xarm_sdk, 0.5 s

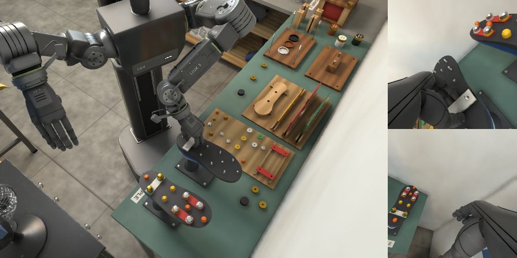R 434 -368 476, 0 0 -100, 100 0 0, 81, tips 13 -10 103, 18 89 104, 3 90 105, -11 90 102, -24 88 86. L 470 -50 192, 0 0 -100, -93 -38 0, 21, tips 13 -22 104, 19 -55 105, 5 -55 105, -8 -35 52, -18 -34 47. Base. Camera 891 -315 1015, -47 30 -83, 52 85 2
right.set_servo_cartesian([433.7, -368.4, 476.0, -179.9, -0.1, 90.0])
right.set_gripper_position(850)
right.move_thumb(12.5, -10.4, 103.3)
right.move_index(17.8, 89.0, 104.3)
right.move_middle(3.3, 89.6, 105.3)
right.move_ring(-10.6, 89.9, 102.2)
right.move_little(-23.7, 87.8, 85.8)
left.set_servo_cartesian([470.0, -50.5, 192.2, -180.0, 0.1, -67.8])
left.set_gripper_position(220)
left.move_thumb(12.8, -21.6, 104.4)
left.move_index(19.5, -55.3, 105.1)
left.move_middle(5.4, -54.7, 105.4)
left.move_ring(-8.1, -34.5, 52.1)
left.move_little(-18.3, -33.8, 46.9)
base.move(0.0, 0.0, 0.0)

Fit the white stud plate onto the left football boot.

right.set_servo_cartesian([433.5, -368.4, 476.0, -179.9, -0.1, 90.0])
left.set_servo_cartesian([469.6, -50.6, 191.3, -180.0, 0.1, -67.8])
left.set_gripper_position(309)
left.move_thumb(13.0, -17.9, 104.3)
left.move_index(19.5, -59.3, 105.1)
left.move_middle(5.4, -58.9, 105.2)
left.move_ring(-8.1, -34.6, 52.0)
left.move_little(-18.1, -33.8, 46.8)
base.move(-0.2, 0.2, 0.0)
